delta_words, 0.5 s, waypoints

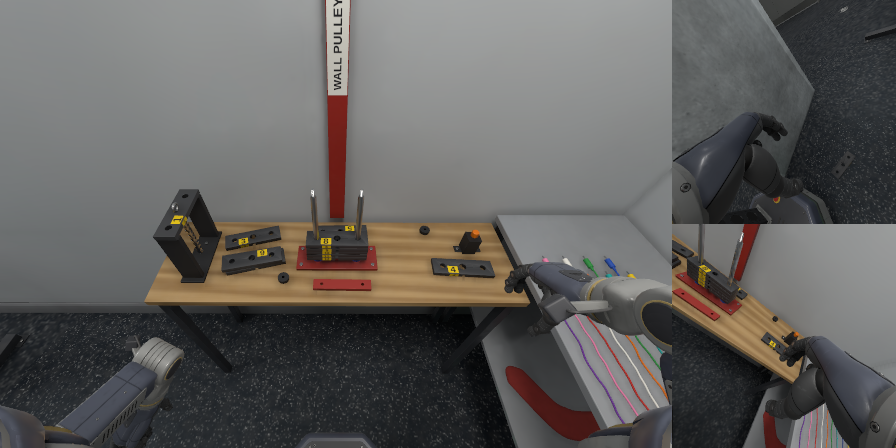R 331 470 230, -1 100 -1, 0 1 100, 63, tips 16 7 125, 24 86 126, 6 86 126, -10 40 66, -22 39 59. L -428 793 103, 1 100 0, 68 0 74, 71, tips 15 -4 124, 23 -90 125, 6 -90 126, -10 -40 66, -21 -39 60. Base. Head 0 48. Camera 1510, 0 74 67, 100 0 0

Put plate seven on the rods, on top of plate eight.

R right 0 open 1t500500500i500500500m501500500r500500500l500500500 L left 49 down 23 near 44 ccw 19 open 1t500500500i500500500m500500500r500500500l500500500 B501500500 E500500
